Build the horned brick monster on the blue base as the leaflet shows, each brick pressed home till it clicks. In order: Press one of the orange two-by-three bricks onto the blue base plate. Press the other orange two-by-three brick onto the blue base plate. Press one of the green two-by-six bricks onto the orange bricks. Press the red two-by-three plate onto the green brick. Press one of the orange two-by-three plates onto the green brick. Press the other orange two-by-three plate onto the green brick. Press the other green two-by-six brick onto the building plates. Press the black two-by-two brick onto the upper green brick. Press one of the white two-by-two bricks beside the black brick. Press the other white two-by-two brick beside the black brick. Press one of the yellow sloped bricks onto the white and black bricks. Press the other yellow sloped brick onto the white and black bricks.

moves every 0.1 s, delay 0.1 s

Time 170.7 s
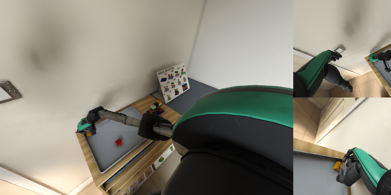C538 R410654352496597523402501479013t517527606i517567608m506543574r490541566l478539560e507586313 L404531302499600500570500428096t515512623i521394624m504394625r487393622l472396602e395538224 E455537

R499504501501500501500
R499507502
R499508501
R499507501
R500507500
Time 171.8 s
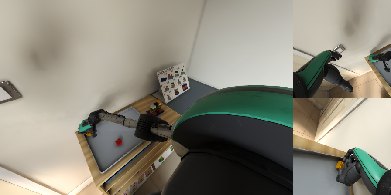C538 R409658352495597523402500479013t517527607i518566607m506543574r490541566l478539560e505586312 L404531302499600500570500428096t515512623i521394624m504394625r487393622l472396602e395538224 E455537

R500502500t500501500
Rt500501499i500499500
Rt501505498i501498499m500500499r500500499l501500498
Rm500500497r500500497
Rl501500497
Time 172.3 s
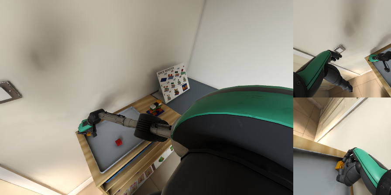C538 R409658352495597523402500479010t517529606i518565607m506544573r490541564l479539558e504586312 L404531302499600500570500428096t515512623i521394624m504394625r487393622l472396602e395538224 E455537

Ri500497500m500500497r500500497
Rm500500497l500501498
hold
Rt500504499i500497499r500501498l500501499
hold
Rt501505498i501496499m500501498r499501498l500500498
R500501500
R501494499t501507498i501494498m500500497r500501498l500500498
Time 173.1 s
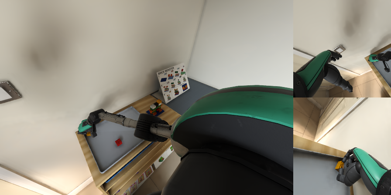C538 R409658352495597523402500479010t517529606i518565607m506544567r490542560l479541554e504586312 L404531302499600500570500428096t515512623i521394624m504394625r487393622l472396602e395538224 E455537

R502483500501501500500
R508468503501505500500t501508497i501492497m500500497r500501498l500501498
R516458506500509500500
R528461511499511500500
R538469517499512500500
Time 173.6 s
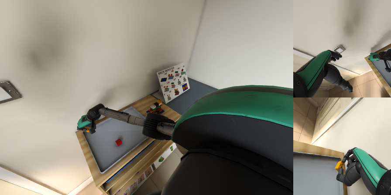C538 R414644354497597525401500488010t518529607i518565608m506544563r490543557l478541552e518588317 L404531302500600500570500428096t515512623i521394624m504394625r487393622l472396602e395538224 E455537

R544476520500512500500
R545480521500512499500m500501499r500500499l500500499
R546482521499513499500
R547483522499513500500
R548486522500512500500
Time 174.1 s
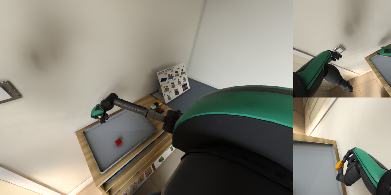C538 R438632365502597525401499512011t518529607i518565608m506545562r490543556l478542551e540589320 L404531302500600500570500428096t515512623i521394624m504394625r487393622l472396602e395538224 E455537

R548490523500512499500
R548494523499513499500e536489503
R548497523499513500500
R549498523500512500500
R549500523500512499500
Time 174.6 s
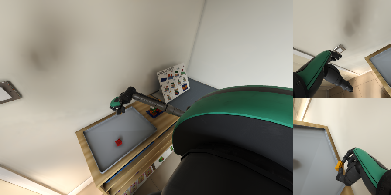C538 R464628377507597523406499534011t518529607i518565608m506545562r490543556l478541551e560583321 L404531302500600500570500428096t515512623i521394624m504394625r487393622l472396602e395538224 E455537

R548500523500512499500t499508496
R548500522500513500500
R548500522500513500500
R548500523500512499500
R548500523500512499500
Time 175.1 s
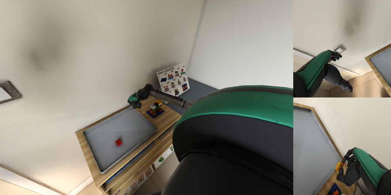C538 R491628389513597521417499555011t517529606i518565608m506545562r490543556l478541551e576575319 L404531302500600500570500428096t515512623i521394624m504394625r487393622l472396602e395538224 E455537

R548501523500512500500
R548503523500512500500
R545506522500512499500
R531511515500509499500
R514515507500505500500
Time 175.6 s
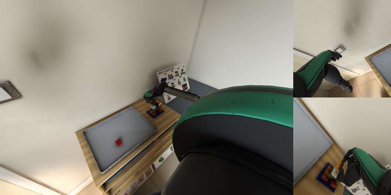C538 R516629400517597518430499572011t517529606i518565608m506545562r490543556l478541551e584569316 L404531302500600500570500428096t515512623i521394624m504394625r487393622l472396602e395538224 E455537

R504512502500503500500
R500506500
hold
hold
hold
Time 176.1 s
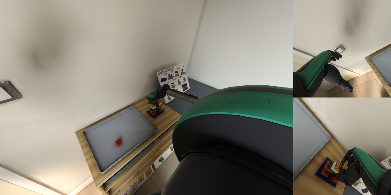C538 R518634401518597517433499574011t517529606i518565608m506545562r490543556l478541551e583571315 L404531302499600500570500428096t515512623i521394624m504394625r487393622l472396602e395538224 E455537

R500501500499499501500
R499503501498497503500
R499504503498497505500
R499503502
R500502501499499501500
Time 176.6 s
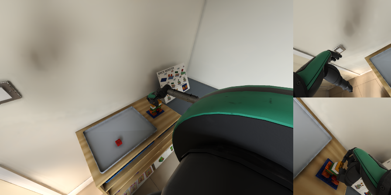C538 R517635402513598515431498572011t517529606i518565608m506545562r490543556l478541551e583571316 L404531302499600500570500428096t515512623i521394624m504394625r487393622l472396602e395538224 E455537

R500502500
R499502500500500500500
R499503499
R500503499
R501503499
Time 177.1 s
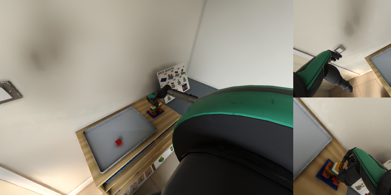C538 R517636402512598515430498572011t517529606i518565608m506545562r490543556l478541551e583572316 L404531302499600500570500428096t515512623i521394624m504394625r487393622l472396602e395538224 E455537

R502504499
R502504500t500507498i501491496
R502504501
R502506501498500502500
R502508501497500503500
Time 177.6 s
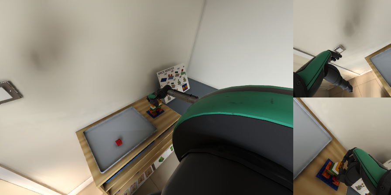C538 R517636402511598514430497572011t517529606i518565607m506545562r490543556l478541551e583572316 L404531302500600500570500428096t515512623i521394624m504394625r487393622l472396602e395538224 E455537

R503510501497500503500
R504512500497500503500
R504513500
R504515500
R500501502500500500500t501508498i501492498
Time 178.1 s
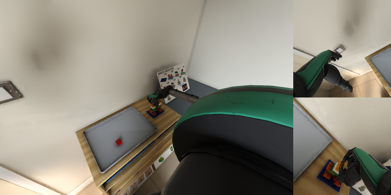C538 R518637403506599512430495572011t517529605i518565606m506545562r490543556l478541551e582572316 L404531302499600500570500428096t515512623i521394624m504394625r487393622l472396602e395538225 E455537

hold
R500502502
hold
hold
hold
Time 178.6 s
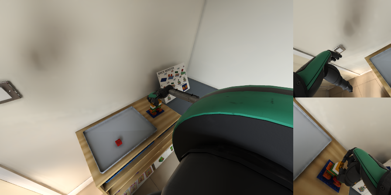C538 R518636403506599512430495572011t517529606i517565608m506545562r490543556l478541551e583572316 L404531302499600500570500428096t515512623i521394624m504394625r487393622l472396602e395538224 E455537

Rt501506498i501494498
Rt500502499i500498499
R501502499t500499500i500501500
Rt500498500
Rt500497500i500502500
Rt500497501i500503500
Rt499494501i499507500m500499502r500499501l500499501
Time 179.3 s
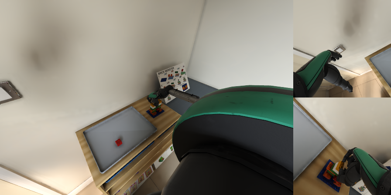C538 R518637403506599512430496572014t517527606i518567607m506545562r490543556l478541551e583572316 L404531302499600500570500428096t515512623i521394624m504394625r487393622l472396602e395538224 E455537

Rt498488501i498513500m500499505r500499504
Rt498486506i497520507m500499506l501498505
Rt499489507i498513509m500500506r500499507l501499504
Rt500494506i500505507m500500506
Ri501498503m500500505r500499505l500500502
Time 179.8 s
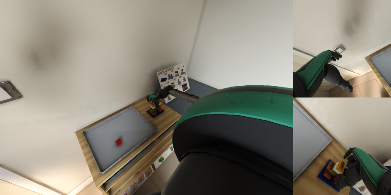C538 R518637402506599512430496572039t515511614i515587616m506544571r490541564l478540555e583572315 L404531302499600500570500428096t515512623i521394624m504394625r487393622l472396602e395538224 E455537

Rt499499502r500500502
R500499500t500499501i500499500l500500502
R500497500
R500490500l501500502
R501482498
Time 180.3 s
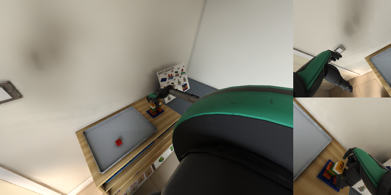C538 R518635403506599512431496572040t515509615i515584616m506544574r490541566l478539558e583571316 L404531302499600500570500428096t515512623i521394624m504394625r487393622l472396602e395538224 E455537

R506473491
R512468482l500500501e522482489
R516470473e524494477
R521476467
R524481465
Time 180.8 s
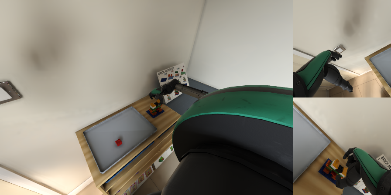C538 R524621392506599513431495572040t515509615i515584616m506544574r490541566l479539559e594567306 L404531302500600500570500428096t515512623i521394624m504394625r487393622l472396602e395538224 E455537

R525483465
R524484468
R521486471
R516490477
R511493484
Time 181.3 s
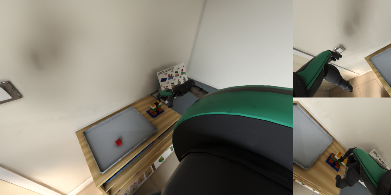C538 R536612376506599513431495572040t515509615i515584616m506544574r490541566l479539560e600572287 L404531302500600500570500428096t515512623i521394624m504394625r487393622l472396602e395538224 E455537

R506496492
hold
hold
hold
hold
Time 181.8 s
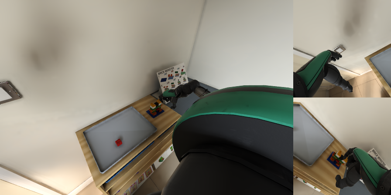C538 R537611374506599512431496572040t515509615i515584616m506544574r490541566l479539560e601573284 L404531302499600500570500428096t515512623i521394624m504394625r487393622l472396602e395538224 E455537

hold
hold
hold
hold
hold
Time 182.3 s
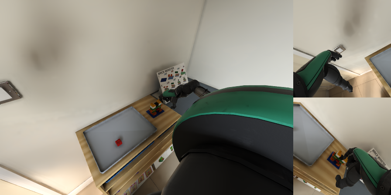C538 R537611374506599512431496572040t515509615i515584616m506544574r490541566l479539560e601573284 L404531302499600500570500428096t515512623i521394624m504394625r487393622l472396602e395538224 E455537

hold
hold
hold
hold
hold
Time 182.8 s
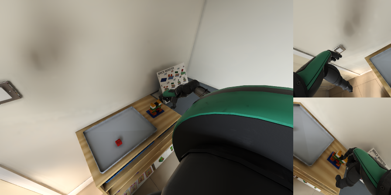C538 R537612374506599512431496572040t515509615i515584616m506544574r490541566l479539560e601573284 L404531302499600500570500428096t515512623i521394624m504394625r487393622l472396602e395538224 E455537

done
